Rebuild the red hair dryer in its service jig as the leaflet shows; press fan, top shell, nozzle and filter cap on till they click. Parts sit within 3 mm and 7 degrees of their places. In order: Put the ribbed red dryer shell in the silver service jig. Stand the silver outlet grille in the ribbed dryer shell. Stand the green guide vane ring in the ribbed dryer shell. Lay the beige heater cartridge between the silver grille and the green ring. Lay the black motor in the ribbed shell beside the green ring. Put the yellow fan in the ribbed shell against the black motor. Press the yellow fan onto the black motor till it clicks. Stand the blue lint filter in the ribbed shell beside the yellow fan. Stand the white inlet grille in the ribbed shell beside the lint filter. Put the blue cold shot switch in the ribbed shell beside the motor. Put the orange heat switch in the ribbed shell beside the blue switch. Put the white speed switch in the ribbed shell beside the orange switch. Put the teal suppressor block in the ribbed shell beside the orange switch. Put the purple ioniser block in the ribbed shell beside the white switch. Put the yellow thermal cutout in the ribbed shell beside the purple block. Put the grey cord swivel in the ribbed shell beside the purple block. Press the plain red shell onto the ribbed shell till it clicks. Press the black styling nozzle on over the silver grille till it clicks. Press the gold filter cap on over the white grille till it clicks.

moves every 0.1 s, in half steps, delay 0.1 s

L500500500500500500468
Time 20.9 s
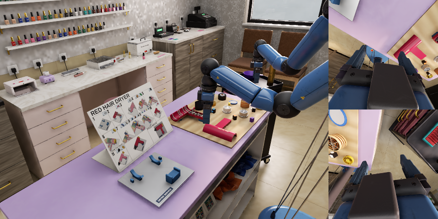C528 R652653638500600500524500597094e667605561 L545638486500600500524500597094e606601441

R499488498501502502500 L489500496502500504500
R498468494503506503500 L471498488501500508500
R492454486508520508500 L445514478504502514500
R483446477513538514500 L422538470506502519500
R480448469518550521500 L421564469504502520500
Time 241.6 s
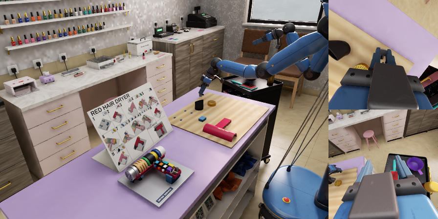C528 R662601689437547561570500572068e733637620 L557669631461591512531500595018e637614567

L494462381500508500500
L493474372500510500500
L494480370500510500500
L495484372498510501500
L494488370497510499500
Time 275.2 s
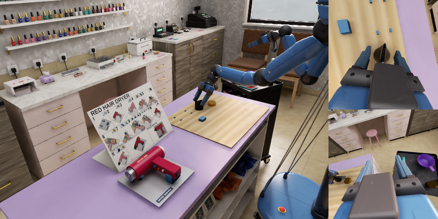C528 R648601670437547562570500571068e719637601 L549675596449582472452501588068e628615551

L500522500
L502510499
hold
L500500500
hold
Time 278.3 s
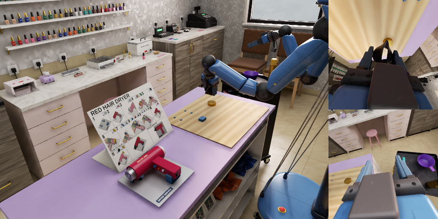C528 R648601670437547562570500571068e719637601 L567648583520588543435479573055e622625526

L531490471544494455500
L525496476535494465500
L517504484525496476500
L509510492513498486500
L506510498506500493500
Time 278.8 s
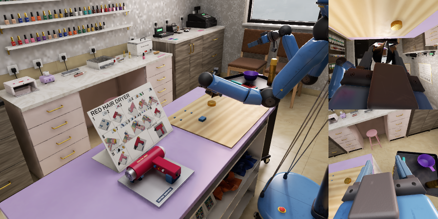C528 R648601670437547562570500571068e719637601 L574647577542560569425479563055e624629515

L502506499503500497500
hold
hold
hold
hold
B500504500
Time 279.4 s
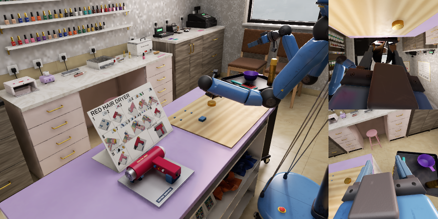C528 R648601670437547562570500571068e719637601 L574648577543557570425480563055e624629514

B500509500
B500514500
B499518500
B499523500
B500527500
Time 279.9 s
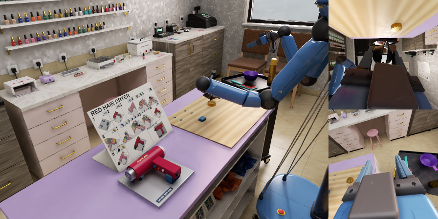C528 R644601665437547562570500571068e715637596 L570648571543557570425480563055e621629510

B500531500
B499535500
B499539500
B499543500
B499546501
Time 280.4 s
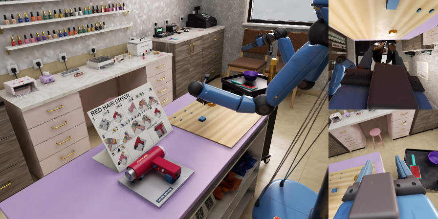C528 R632601650437547562570500571068e704637582 L558648557543558570425480563055e610629496

B499549501
B499552500
B499554500
B499556500
B499559500
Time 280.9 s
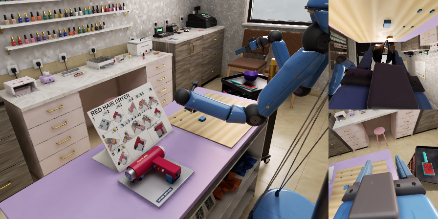C528 R614601628437547562570500571068e687637561 L541648534543557570425480563055e593629474

B499561500
B498562501
B498562501
B499563500
B499563500
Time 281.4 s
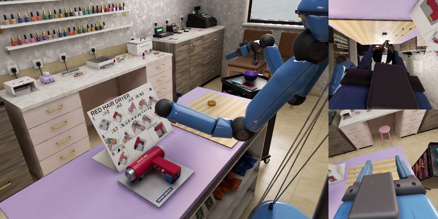C528 R593601601437547562570500571068e666637534 L520648507543557570424480562055e572629447

B499563500
B499563501
B499562501
B498561500
B498559500
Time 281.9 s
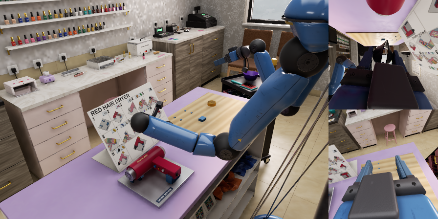C528 R571601573437547562570500572068e645637507 L498648479543557570424480562055e551629420

B499558500
B499556500
B499553500
B499550501
B499547501
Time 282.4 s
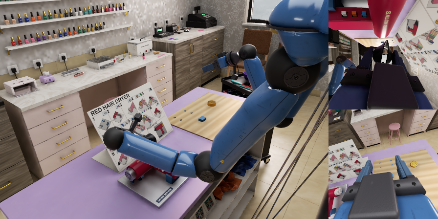C528 R552601549437547562570500572068e626637482 L479648455543557570424480562055e532629395

B499545500
B499541500
B499537500
B499532500
B500529500
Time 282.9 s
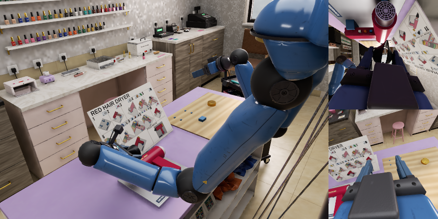C528 R538601530437547562570500572068e611637463 L465648436542557570424480562055e517629376

B500525500
B500520500
B499515501
B500511501
B500507500
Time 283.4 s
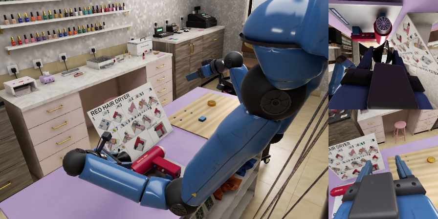C528 R531601521437547561570500572068e603637453 L458648427542557570424480562055e509629366

hold
hold
L496514502494500492500
L490532502487500484500
L486556502485500480500
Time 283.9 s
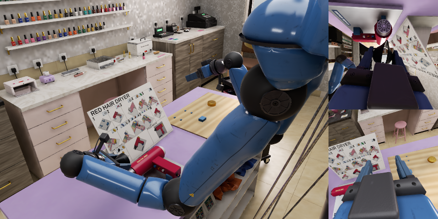C528 R531601521437547561570500572068e602637452 L457650427545558568424485563055e507628365

L486576502486498482500
L492578501491498489500
L498566501494500496500
L502548504
L505532507498500501500
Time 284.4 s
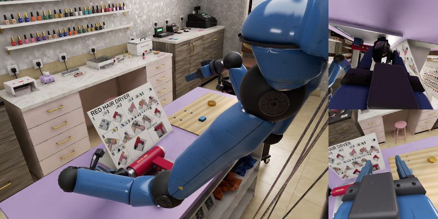C528 R530601521437547561570500572068e602637452 L454669427552558563423500563055e500624368

L508520508
L504512505
L503506501
hold
hold
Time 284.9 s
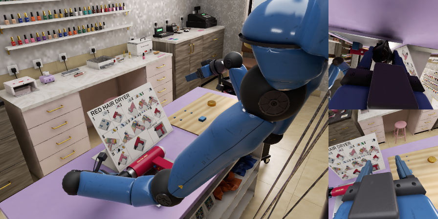C528 R530601521437547561570500572068e602637452 L456673429552558563423500563055e500623368

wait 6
L499500498
hold
hold
hold
L506500504501498497500
L511500506
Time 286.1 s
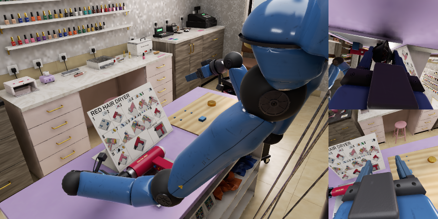C528 R530601521437547561570500572068e602637452 L456673429552558563422500563055e500623368

L514502507
L511500510
L508498509
L507498510
L508500509
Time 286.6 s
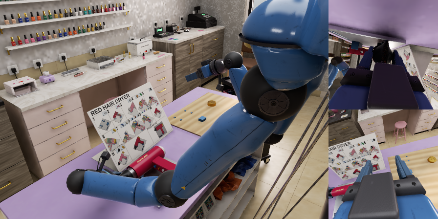C528 R530601521437547561570500572068e602637452 L458673431552557564422501563055e502625369

L508500508
hold
L504500505
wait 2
L508500508
L509500511
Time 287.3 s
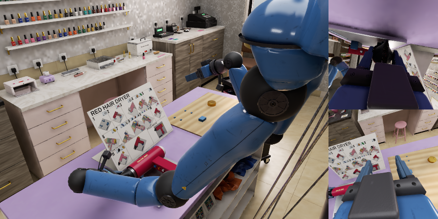C528 R530601521437547561570500572068e602637452 L459673432552557564422501563055e503625369

L511500510
L509500511
L512500512
L513500514
L513500514
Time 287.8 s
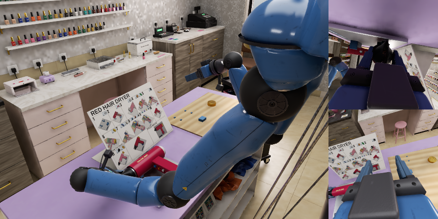C528 R530601520437547561570500572068e602637452 L460673433551558564422501562055e504626369

L513500514
hold
hold
L506500504
L502500499
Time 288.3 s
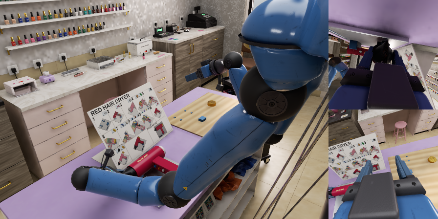C528 R530601520437547561570500572068e602637452 L461673434551558563422501562055e505626370

L498500496
L495500493
hold
hold
hold
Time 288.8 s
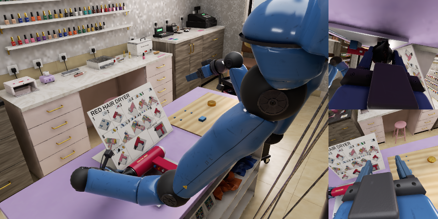C528 R531601521437547561570500572068e602637452 L460674434552557563422501563055e504625370

hold
L500498500498500501512
L500498500
L500500500
hold
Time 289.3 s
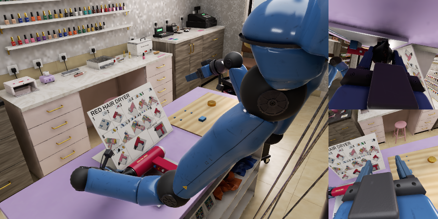C528 R530601521437547561570500572068e602637452 L460673433552558563422501563055e504626370

hold
hold
hold
hold
R510492518499502498500 L502478499
R519486540497506499500 L501456497501500502500
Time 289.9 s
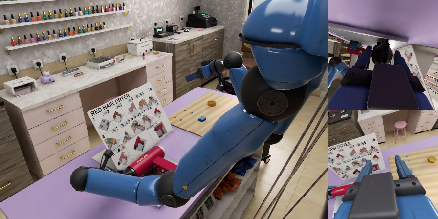C528 R531601521437547561570500572068e602637452 L460673433552558563422501563067e504626370

R532494569495512498500 L495436489502504514500
R546508596491516495500 L492426475500510530500
R554518610491518493500 L484440459498518546500
R557528617491520493500 L479462446497524558500
R558536619491520495500 L477478440495528563500
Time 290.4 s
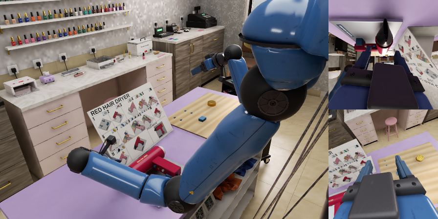C528 R542602545447554566578501562068e599634464 L457657426539571559431481570067e508628367

R557540617491520495500 L474486439493530564500
R555546613491520495500 L472492440488530564500
R555554612491520493500 L471494438486532563500
R553562608491520493500 L473496438480532561500
R550568607493518494500 L473498438478532560500
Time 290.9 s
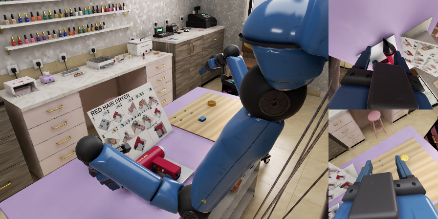C528 R557615577463563568589502546068e601629477 L450654410504590544474458587067e517633363

R548576601493516494500 L471500438473532559500
R547582593493516494500 L470502437470530557500
R541592585494516496500 L473508438468528551500
R536600574494514496500 L475510443466526547500
R528602555497510497500 L480514454470520537500
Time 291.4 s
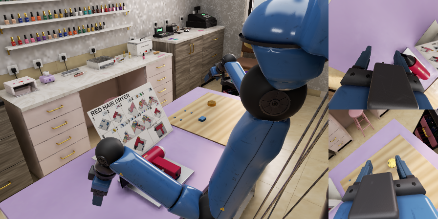C528 R569638603476569568595501533068e603622489 L443654393466591523518482597067e529637359

R518598538499508498500 L486516467478514525500
R510588524499504498500 L492516482487508514500
R503574512499502498500 L496514491494502507500
R500556504 L498508496499500503500
R499542498
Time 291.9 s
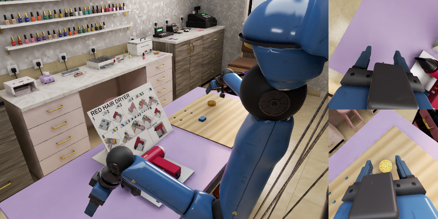C528 R573662611480571568596500528068e604618494 L440658386452587514529500596067e538639357

R499526498
R499516498
hold
hold
R500500500
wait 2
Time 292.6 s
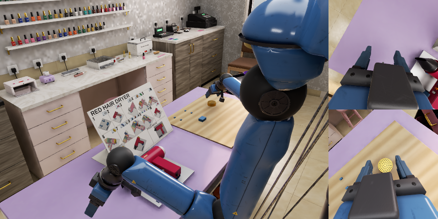C528 R573667611480571568596500528068e604618494 L440658386452587514529500596067e538639356

R500512500
R499526503
R499540503
R499544503
R500542500
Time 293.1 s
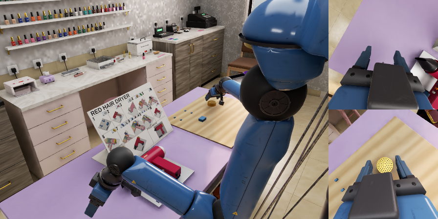C528 R573674612480571568596500528068e603617495 L440658386452587515529500596067e538639356

R502532499
R502522499
R500512500
R500506500
R500502500
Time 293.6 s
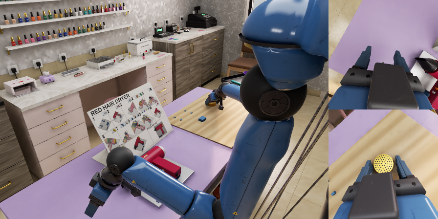C528 R573681612480571568596500528068e603614498 L440658386452587514529500596067e538639356

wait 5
R499498498
hold
hold
hold
R502500499500500500460
R502500499500500500460
R500500500500500500460
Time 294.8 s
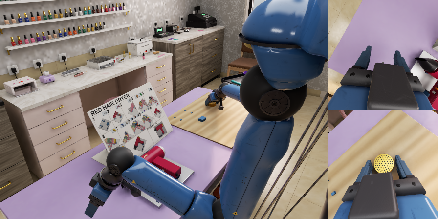C528 R573681612480571568596500528068e603615498 L440658386452587514529500596067e538639356

hold
R500498500500500500460
R500500500500500500490
R500500500500500500490
R500498500500500500490
hold
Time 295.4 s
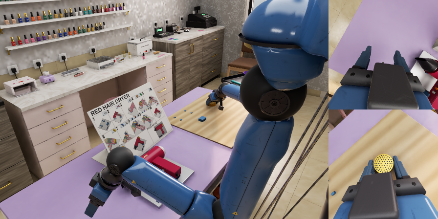C528 R573681612480571568596500528055e603614498 L440658386452587514529500596067e538639356

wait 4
R501478497
R496458491498502501500
R478454459486508504500
R459458426475512507500
R444466400466516506500
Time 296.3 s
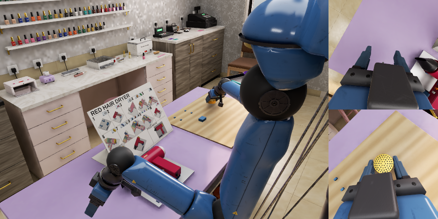C528 R571674608481574565597503525055e603619493 L440658386452587514529500596067e538639356

R436478386461518506500
R432488381457518507500
R431492380456518510500
R432494377456520510500
R432494377456520508500
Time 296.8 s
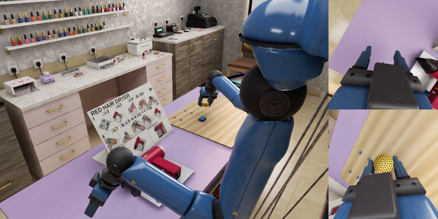C528 R554668578484591539599515506055e597624483 L440658386452587514529500596067e538639356

R430494378456518508500
R427496377456518508500
R429498376456520510500
R429496376456520510500
R429498376456518508500
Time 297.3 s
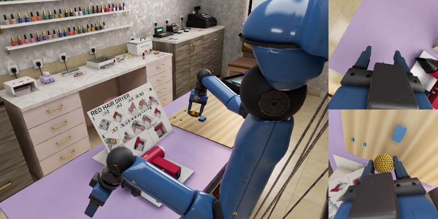C528 R536666544480598504596521480055e591626477 L440658386452587514529500596067e538639356

R427498377456518508500
R427498377456520510500
R427498377456520510500
R427500377456518510500
R427502381458518509500
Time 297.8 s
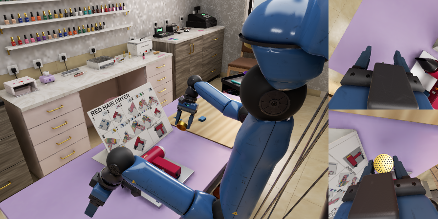C528 R516666511470591471588515455055e587628470 L440658386452587514529500596067e538639356

R434504391462518508500
R443506403465516509500
R453510420471514508500
R460516439478510505500
R474522459486506504500
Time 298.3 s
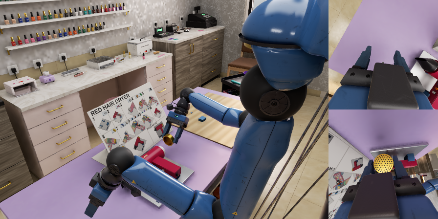C528 R500667484458575449580503440055e586630463 L440658386452587514529500596067e538639356

R483524477493504503500
R491520489
R495512493
hold
R499502498
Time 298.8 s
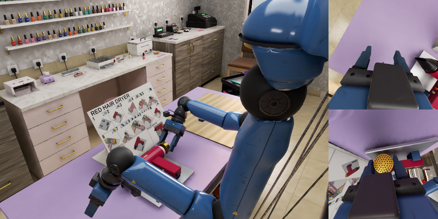C528 R495673477455571445578500437055e585630461 L440658386452587514529500596067e538639356

R500500500
hold
hold
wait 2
R496498495
R493498490
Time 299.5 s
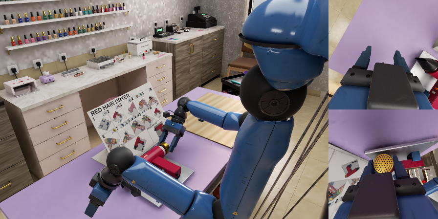C528 R495673477455571445578500437055e585630461 L440658386452587514529500596067e538639356

R493500488
R493500488
R493500490
R492500492
R492498492
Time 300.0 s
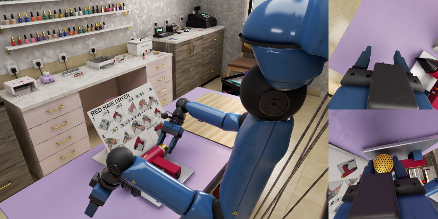C528 R493673474455571445578500437055e585630460 L440658386452587514529500596067e538639356

R494498492
hold
R499500498
hold
hold
R498498494
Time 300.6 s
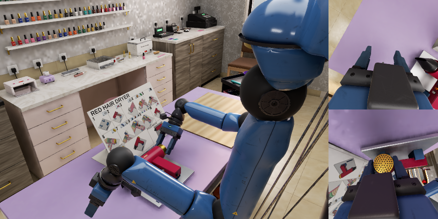C528 R492673473455571445578500437055e584630460 L440658386452587514529500596067e538639356

R494498492
R492500492
R492500492
R494498492
R493498488
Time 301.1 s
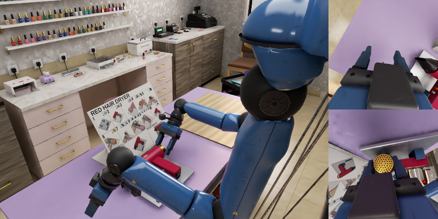C528 R491673471455571445578500437055e584630459 L440658386452587515529500596067e538639357

R491500489498498501500
R491500489
R491500489
hold
R495500493
R499500498
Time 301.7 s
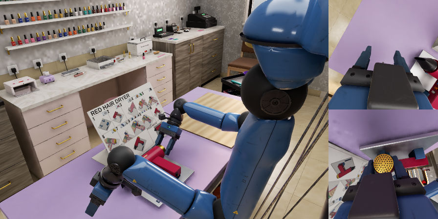C528 R491673471456571445578500437055e583630459 L440658387452587514529500596067e538639357

R503500501
R504500505
R504500505
R503500503
hold
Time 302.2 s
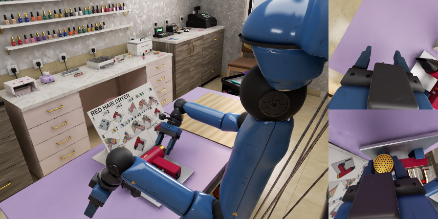C528 R491673472456570444578500438055e583630460 L440658386452587514529500596067e538639356

hold
R500500500500500500512
R499500498
R499500498
hold
hold
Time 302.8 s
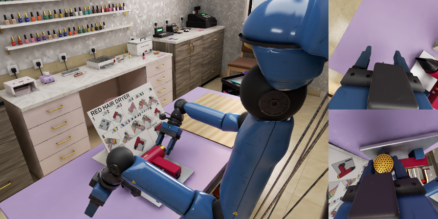C528 R491673472455570444578500437055e584630460 L440658386452587515529500596067e538639356

hold
hold
hold
hold
hold
R500478500502500499527
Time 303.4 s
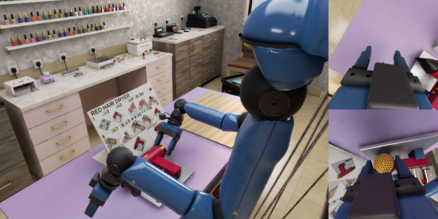C528 R491673472456570444578500437067e584630460 L440658386452587514529500596067e538639356

R501452497
R504424494
R509404492
R517400484
R526408476
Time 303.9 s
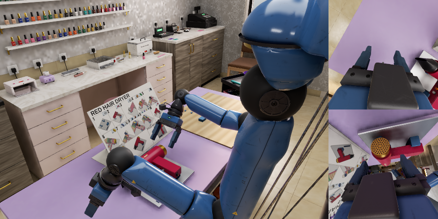C528 R492658471456571445578500437094e584630459 L440658386452587514529500596067e538639356

R533426471
R533444471
R528464475
R522478480
R516490487
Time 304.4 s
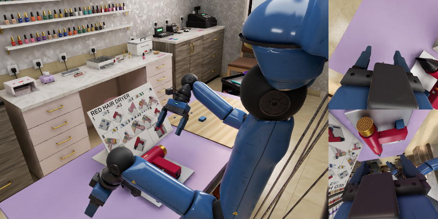C528 R500639464456571446578501437094e587632457 L440658386452587515529500596067e538639356

R509496492
R505498496
hold
hold
hold
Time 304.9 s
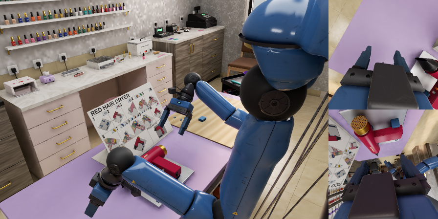C528 R502638461456571445578500437094e588633456 L440658386452587514529500596067e538639356

R500500500
hold
hold
hold
hold
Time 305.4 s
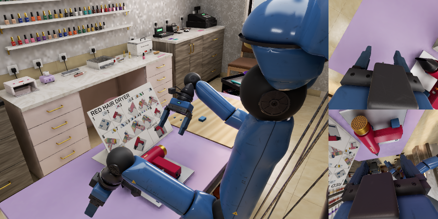C528 R502638461456571445578500437094e588633456 L440658386452587514529500596067e538639356

hold
hold
hold
hold
hold
